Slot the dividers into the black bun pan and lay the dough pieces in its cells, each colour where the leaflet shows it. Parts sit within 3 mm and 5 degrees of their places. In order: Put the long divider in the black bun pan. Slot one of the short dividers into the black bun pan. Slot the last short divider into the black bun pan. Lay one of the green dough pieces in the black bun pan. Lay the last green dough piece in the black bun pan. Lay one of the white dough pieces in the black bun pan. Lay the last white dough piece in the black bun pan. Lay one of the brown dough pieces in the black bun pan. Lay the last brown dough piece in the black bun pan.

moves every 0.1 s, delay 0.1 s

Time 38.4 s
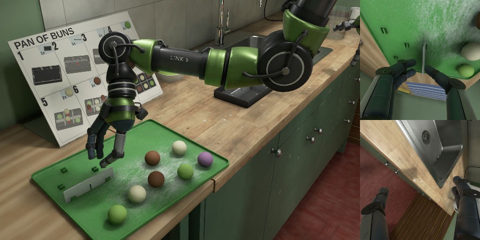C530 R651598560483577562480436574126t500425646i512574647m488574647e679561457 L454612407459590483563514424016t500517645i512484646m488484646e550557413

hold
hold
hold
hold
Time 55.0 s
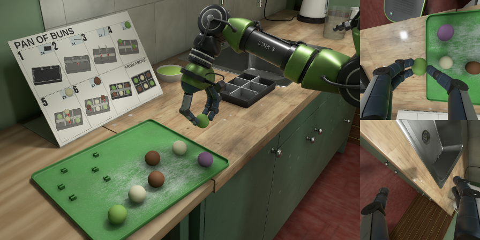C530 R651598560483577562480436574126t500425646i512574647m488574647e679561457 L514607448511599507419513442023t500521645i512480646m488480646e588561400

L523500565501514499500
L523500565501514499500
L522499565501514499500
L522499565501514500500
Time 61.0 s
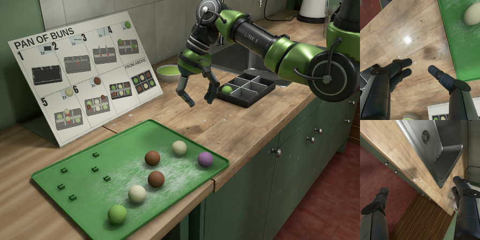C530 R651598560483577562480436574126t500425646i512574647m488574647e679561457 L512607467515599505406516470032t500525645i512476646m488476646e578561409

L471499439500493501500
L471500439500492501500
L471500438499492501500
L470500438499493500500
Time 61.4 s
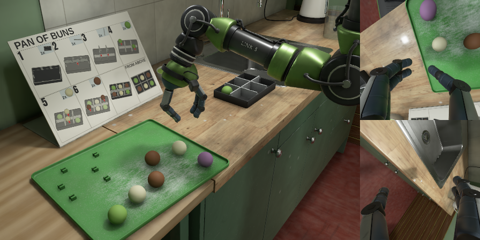C530 R651598560483577562480436574126t500425646i512574647m488574647e679561457 L502607447514599507409516462032t500525645i512476646m488476646e583561406

L470500438499493500500
L470500439499493500500
L470499439499493501500
L471499439499493501500
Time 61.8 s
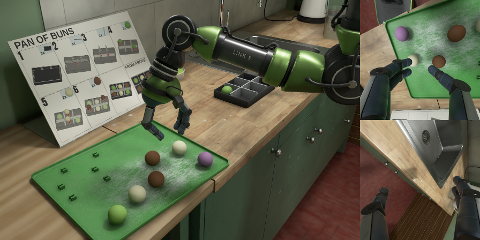C530 R651598560483577562480436574126t500425646i512574647m488574647e679561457 L491607426514599507412516454032t500525645i512476646m488476646e582561407

L471499438499492501500
L470500438499492501500
L470500438499492500500
L470500439499493500500
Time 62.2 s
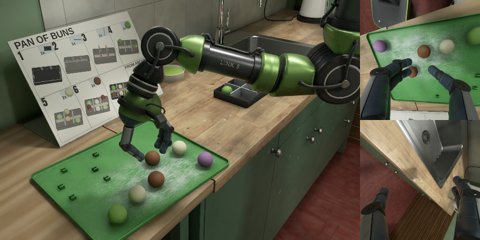C530 R651598560483577562480436574126t500425646i512574647m488574647e679561457 L481607406513599509417515447032t500525645i512476646m488476646e575561408

L471502439499493500500
L471504441499493501500
L475508448499494501500
L482511460500495501500
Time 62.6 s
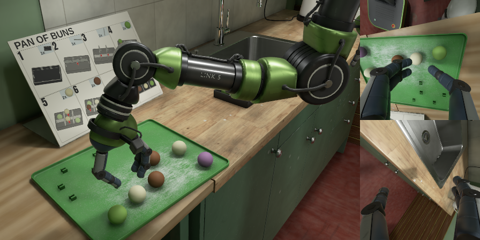C530 R651598560483577562480436574126t500425646i512574647m488574647e679561457 L471608386513599509422516440032t500525645i512476646m488476646e564560406

L489511475
L495507487
hold
hold
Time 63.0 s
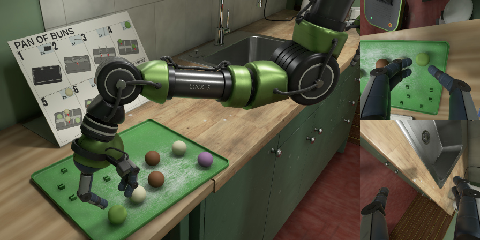C530 R651598560483577562480436574126t500425646i512574647m488574647e679561457 L466612377512599510424516437032t500525645i512476646m488476646e557559403

hold
hold
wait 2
L502499500
hold
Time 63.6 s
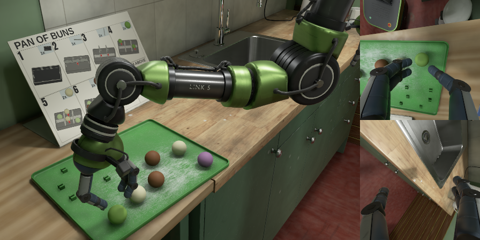C530 R651598560483577562480436574126t500425646i512574647m488574647e679561457 L466612377512599510424515437032t500525645i512476646m488476646e557559403

hold
hold
L502509499499500500500t500505500i500495500m500495500
L501519498t500506500i500494500m500494500
L501525498
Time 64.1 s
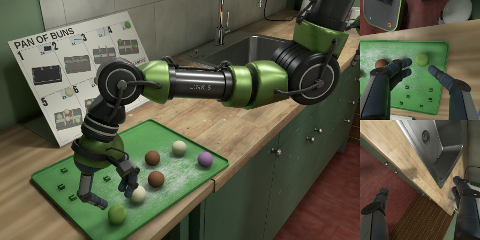C530 R651598560483577562480436574126t500425646i512574647m488574647e679561457 L467612377512599509424515437034t500526645i512475647m488475646e558559403

L500523499
L501515499500499501500
hold
hold
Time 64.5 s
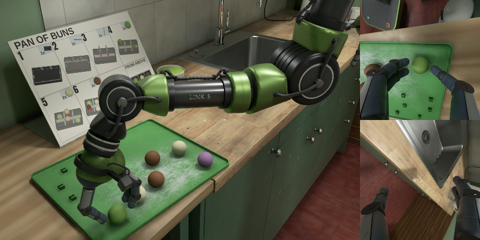C530 R651598560483577562480436574126t500425646i512574647m488574647e679561457 L466620377512599509424515437044t500531645i512470647m488470646e557559403

L502500499500500500500
hold
hold
Lt500496500i500505500m500504500
hold
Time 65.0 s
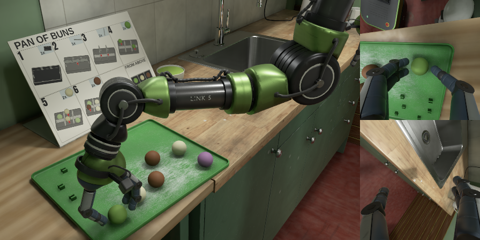C530 R651598560483577562480436574126t500425646i512574647m488574647e679561457 L467621377512599509424515437044t500531645i512470647m488470646e558559403

Lt500496500i500505500m500504500
Lt500496500i500505500m500504500
Lt500496500i500505500m500504500
Lt500496500i500505500m500504500
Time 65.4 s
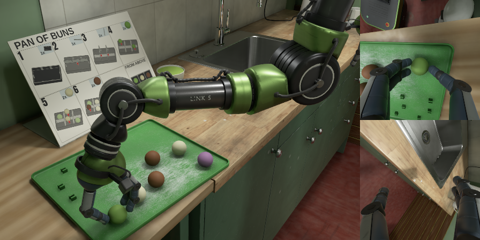C530 R651598560483577562480436574126t500425646i512574647m488574647e679561457 L467621377512599509424515437033t500526645i512476647m488475646e558559403

Lt500496500i500505500m500504500
Lt500501501i500501500m500504501
Lm500504501
Lt500499500i500502500m500499500
Lt500494498i500504499m500501499
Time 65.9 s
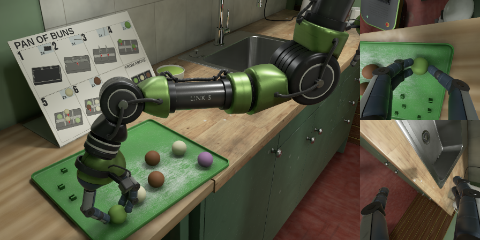C530 R651598560483577562480436574126t500425646i512574647m488574647e679561457 L467621377512599509424515437028t500525646i512479647m488479647e558559403

Li500505499
L501499499t500494498m500503498
L501496500i500506499m500504499
L501489500t500495499i500506498
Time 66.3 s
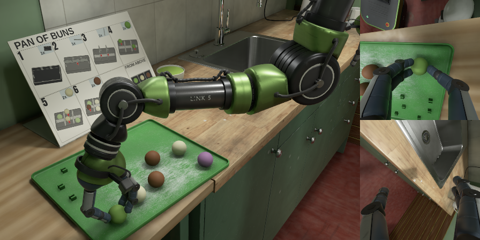C530 R651598560483577562480436574126t500425646i512574647m488574647e679561457 L467621377512599509424515437026t500522645i512480647m488479646e558559403

L501479500t500494499
L507471508500501500500m500504499
L516466522500503500500
L526470537500504500500t500493498i500506498m500504499
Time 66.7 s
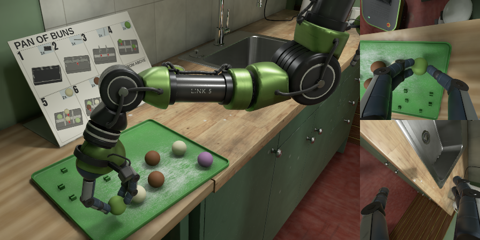C530 R651598560483577562480436574126t500425646i512574647m488574647e679561457 L467614378512599509424514437024t500522645i512481647m488480646e558559403

L533478547500505500500m500505499
L538487553500506500500t500492497i500507498
L540494556501506500500
L540497557501506500500m500505498
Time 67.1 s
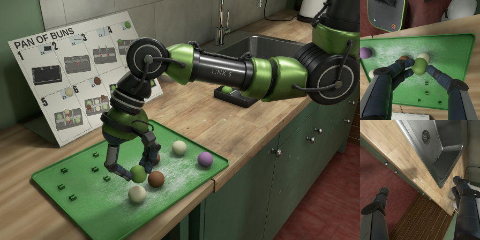C530 R651598560483577562480436574126t500425646i512574647m488574647e679561457 L478607394511599507420514442023t500521645i512481646m488480646e569561407

L539499557501506499500
L539500557501507499500
L539500557501507499500
L539500557501507500500
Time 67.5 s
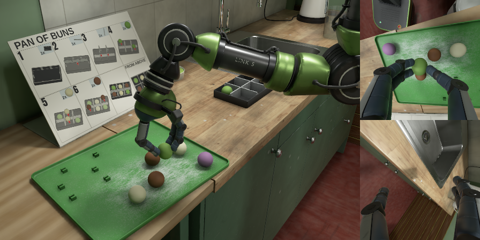C530 R651598560483577562480436574126t500425646i512574647m488574647e679561457 L491607414512599507416514448022t500520644i512481646m488481646e583561408

L539500557501506500500
L539500557501506500500
L539500557501506499500
L539500557501506499500
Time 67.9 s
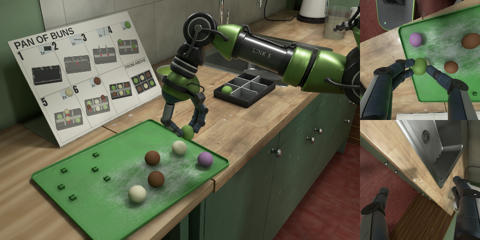C530 R651598560483577562480436574126t500425646i512574647m488574647e679561457 L505607434512599505412514454022t500520644i512481646m488481646e590561403

L539500557501507499500
L539500557501507499500
L539500557501506499500
L539500558501506499500
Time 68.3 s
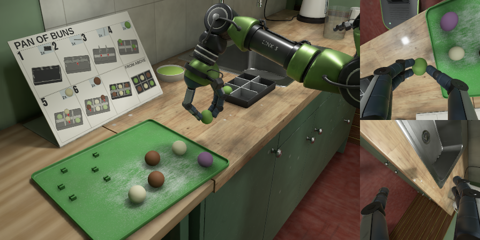C530 R651598560483577562480436574126t500425646i512574647m488574647e679561457 L518607453513599504409514462022t500520644i512482646m488481646e590560399

L539500558501506499500
L538499558501507499500
L538500558501507499500
L538499558501506500500
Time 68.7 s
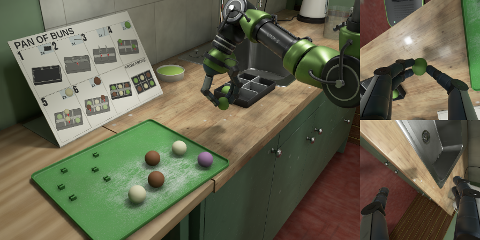C530 R651598560483577562480436574126t500425646i512574647m488574647e679561457 L531607472513599504406514468022t500520644i512482646m488481646e583561401

L539500558501506499500
L540500558501506499500
L539499558501507499500
L539499559501507499500
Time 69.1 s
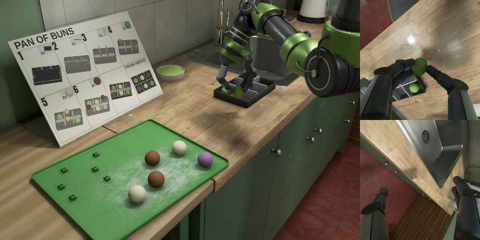C530 R651598560483577562480436574126t500425646i512574647m488574647e679561457 L544607492514599503404514475022t500520644i512482646m488481646e578561411

L539499558500506499500
L539499558500506499500
L539499557501506500500
L538501556501506500500
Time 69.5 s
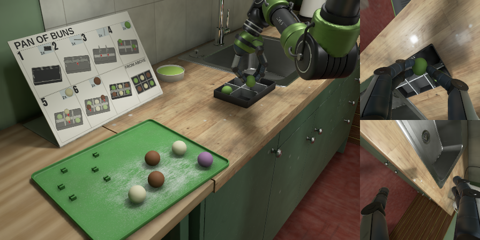C530 R651598560483577562480436574126t500425646i512574647m488574647e679561457 L559607514514599501402514484022t500520644i512482646m488481646e577559431

L538503555501506500500
L533506548501506499500
L526510537501505499500
L516510523
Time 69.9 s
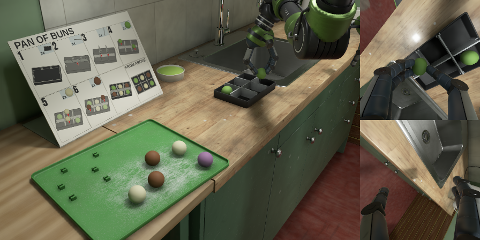C530 R652598560483577562480436574126t500425646i512574647m488574647e679561456 L569609530514599501402514490022t500520644i512482646m488481646e579555443

L508506511
hold
hold
hold
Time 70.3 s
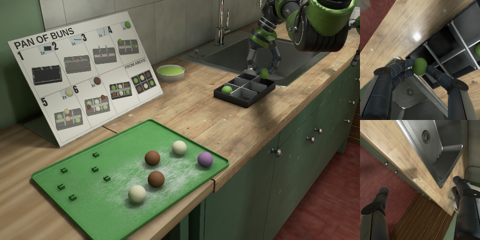C530 R652598560483577562480436574126t500425646i512574647m488574647e679561456 L573611534515599501401515491022t500520644i512482646m488481646e580552449

hold
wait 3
L499500498
hold
hold
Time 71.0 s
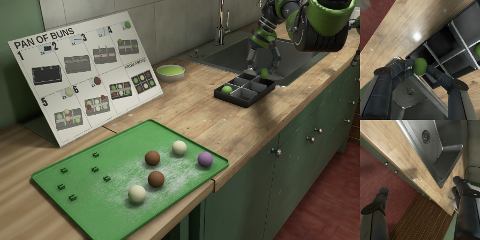C530 R652598560483577562480436574126t500425646i512574647m488574647e679561456 L572611534515599501401515491022t500520644i512482646m488481646e580552449

L499499499
hold
hold
L500499499
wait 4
L500503499
L501507498
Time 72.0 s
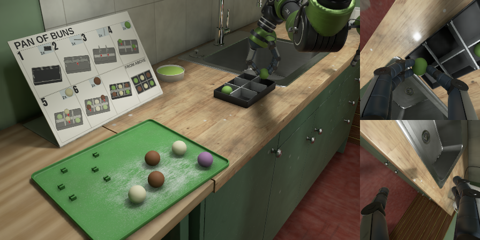C530 R652598560483577562480436574126t500425646i512574647m488574647e679561456 L572611534515599501401515491022t500520644i512482646m488481646e580552449

L501511498
L501513498t500494499i500507498m500505499
L500514499
L500515499
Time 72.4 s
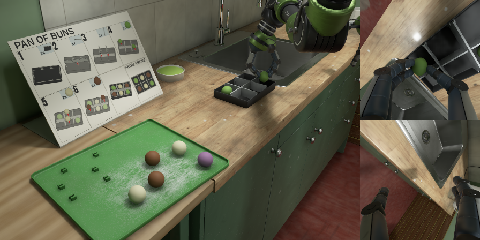C530 R652598560483577562480436574126t500425646i512574647m488574647e679561456 L573615534515599501401515491022t500520644i512482646m488481646e580552449

L500514499
L500513498
L500509499
L500506499
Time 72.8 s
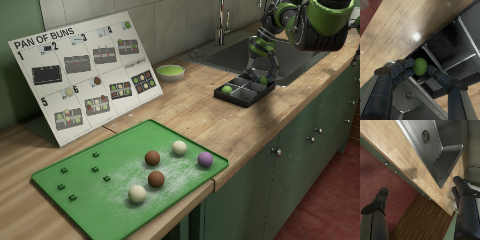C530 R652598560483577562480436574126t500425646i512574647m488574647e679561456 L573620534515599501401515491022t500521645i512482646m488482646e580552449

hold
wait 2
Lt500496499i500504499m500503499
Lt500501500i500501500m500501500
Lt500502500i500498500m500498500
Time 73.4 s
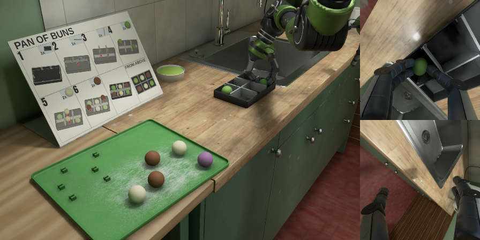C530 R652598560483577562480436574126t500425646i512574647m488574647e679561456 L573621534515599501401515491022t500521645i512482646m488482646e580552449

Lt500503500i500497500m500497500
Lt500503500i500497500m500496500
hold
Lt500503500
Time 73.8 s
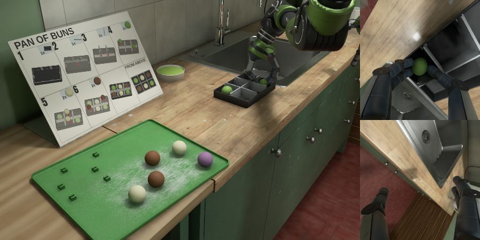C530 R652598560483577562480436574126t500425646i512574647m488574647e679561456 L573621534515599501401515491026t500522645i512479647m488479646e580552449

Lt500504501m500499500
L499499499
L498497499t500504501
L498492499t500504501
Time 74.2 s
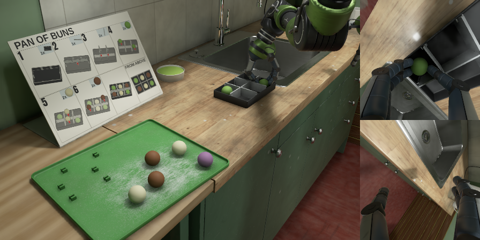C530 R652598560483577562480436574126t500425646i512574647m488574647e679561456 L573621534515599501401515491028t500524645i512478647m488478646e580552449

L499484498t500504500
L495474493t500503500
L488466482t500499500i500498500
L478467469m500499500
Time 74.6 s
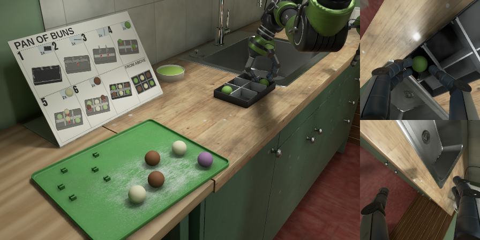C530 R651598560483577562480436574126t500425646i512574647m488574647e679561456 L572617534515599501401515491033t500527645i512478647m488477646e580552448

L469475457i500498500
L463485449m500499501
L460493445
L460497445
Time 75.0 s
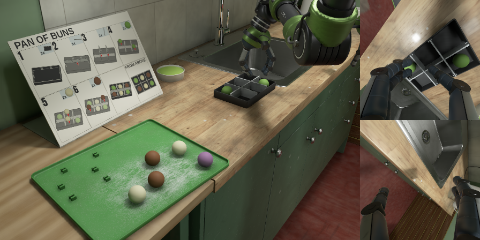C530 R652598560483577562480436574126t500425646i512574647m488574647e679561456 L563608522515599502401515492032t500526645i512476647m488476646e577557436

L460499445
L460500445499499501500
L460500445
L461500445
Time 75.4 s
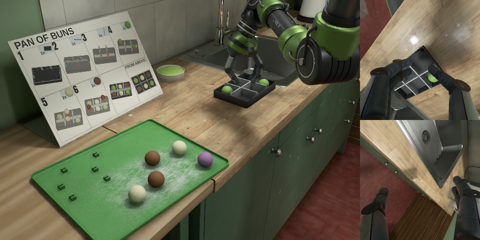C530 R651598560483577562480436574126t500425646i512574647m488574647e679561456 L549607504515599501402515491032t500526645i512476647m488476647e576561421

L461500445
L461500445
L460500445
L460499445
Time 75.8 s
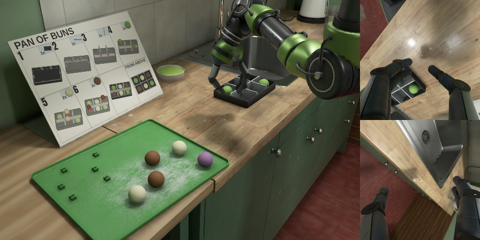C530 R651598560483577562480436574126t500425646i512574647m488574647e679561457 L535607485515599501402515491032t500526645i512476647m488476647e579561408

L460499445500499501500
L461499445
L461500445
L461501445
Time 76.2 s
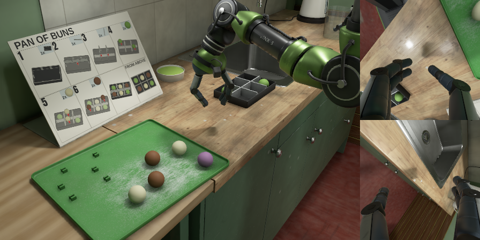C530 R651598560483577562480436574126t500425646i512574647m488574647e679561457 L521607467515599502402515490032t500526645i512476647m488476647e584561401

L460501446
L460502446
L461505447
L466509453499499501500
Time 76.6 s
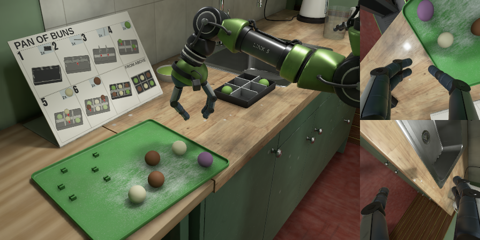C530 R651598560483577562480436574126t500425646i512574647m488574647e679561457 L508607449515599502402515490032t500526645i512476647m488476647e588561402

L474512464
L484512477
hold
L498503495
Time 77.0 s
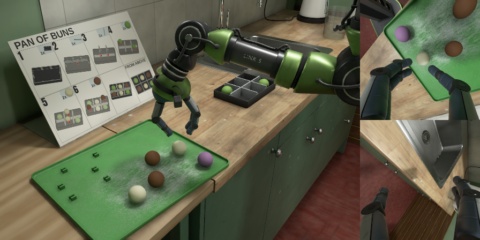C530 R651598560483577562480436574126t500425646i512574647m488574647e679561457 L498611436515599502402515489032t500526645i512476647m488476647e587561405

L500500498500500500500
hold
hold
L501510501t500504500i500496500m500496500
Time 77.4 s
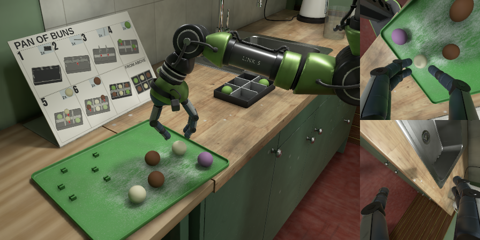C530 R651598560483577562480436574126t500425646i512574647m488574647e679561457 L497612435515599501402515489032t500526645i512476647m488476647e587561405

L501520503t500505500i500494500m500494500
L502525503t500505500
L501524502
L501516501
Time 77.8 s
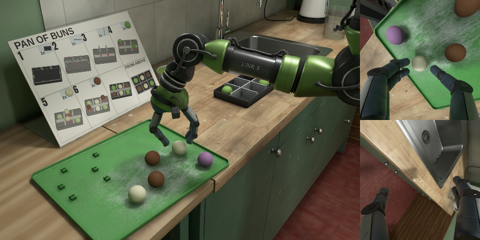C530 R651598560483577562480436574126t500425646i512574647m488574647e679561457 L497618436515599501402515489043t500530645i512471647m488471647e587561405

hold
hold
L501500499
hold
hold
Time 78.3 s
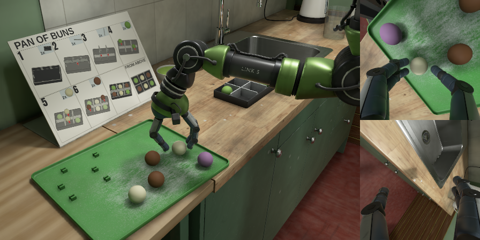C530 R651598560483577562480436574126t500425646i512574647m488574647e679561457 L497621436515599501402515489044t500531645i512470647m488470647e587561405

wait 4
Lt500495500i500505500m500506500
hold
Lt500495500i500505500m500506500
Lt500495500i500505500m500506500
Lt500495500i500505500m500506500
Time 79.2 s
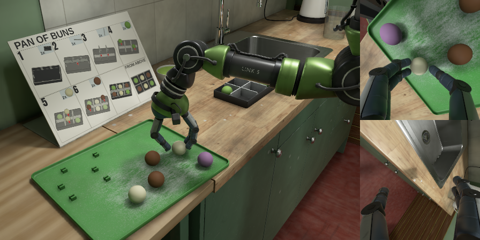C530 R651598560483577562480436574126t500425646i512574647m488574647e679561457 L497621436515599501402515489033t500526645i512475647m488476647e587561405

Lt500495500i500505500m500506500
Lt500501500i500505500m500501500
L501500499t500497499i500502499m500503499
Lt500493498i500504499m500506498
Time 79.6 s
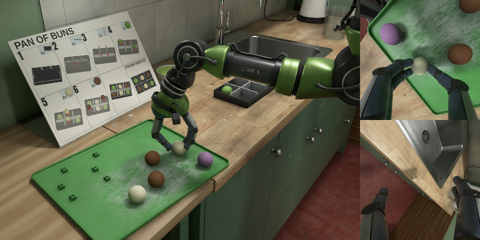C530 R651598560483577562480436574126t500425646i512574647m488574647e679561457 L497621436515599501402515489028t500524646i512479647m488479647e587561405

Lt500491497i500504498m500506498
L501499500t500493498m500505498
L501497500m500506498
L501489500
L501478499
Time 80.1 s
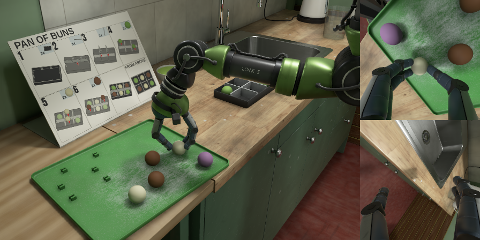C530 R651598560483577562480436574126t500425646i512574647m488574647e679561457 L497621436515599501402515489025t500522645i512479646m488480647e587561405

L506470508
L514466524
L522470541
L528479552
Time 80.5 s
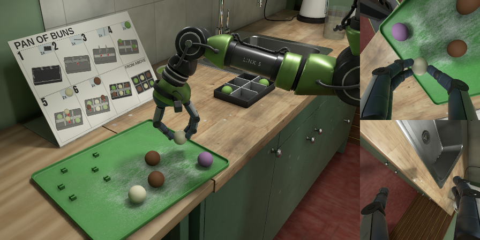C530 R651598560483577562480436574126t500425646i512574647m488574647e679561457 L499613439514599501402514489025t500522645i512479646m488480646e587561404

L531488558t500493498i500505499
L533495561501501499500t500492498i500506499m500506499
L534498562m500507498
L534499562
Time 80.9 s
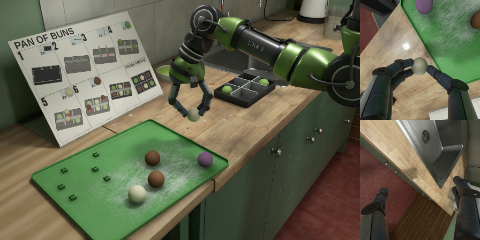C530 R651598560483577562480436574126t500425646i512574647m488574647e679561457 L509607457514599501402514489024t500521645i512480646m488481647e584561404

L534499562t500492498i500506498
L533499562
L533500562500501500500
L533500562
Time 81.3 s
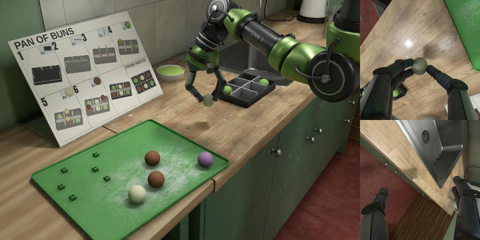C530 R651598560483577562480436574126t500425646i512574647m488574647e679561457 L522607481515599501402515490023t500521645i512480646m488481646e577561412

L534499562
L534499561
L534499562501501499500
L534500562
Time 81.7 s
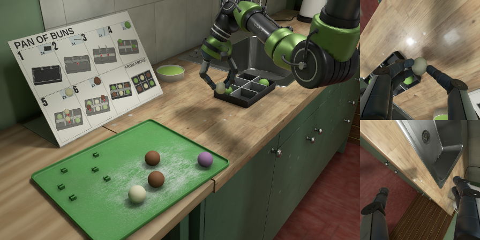C530 R651598560483577562480436574126t500425646i512574647m488574647e679561457 L532607500514599500401514490023t500521645i512480646m488481646e573560422

L533501561
L533503559
L529506552
L523509541
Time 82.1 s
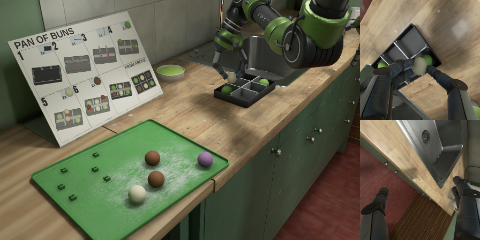C530 R651598560483577562480436574126t500425646i512574647m488574647e679561456 L543608521515599500401515491022t500520645i512480646m488481646e572556438

L514509526
L507506512
hold
hold
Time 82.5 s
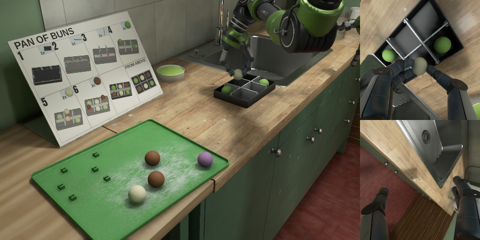C530 R652598560483577562480436574126t500425646i512574647m488574647e679561456 L549611532515599500401515491022t500520645i512480646m488481646e572552448

L500499499
hold
hold
hold
hold
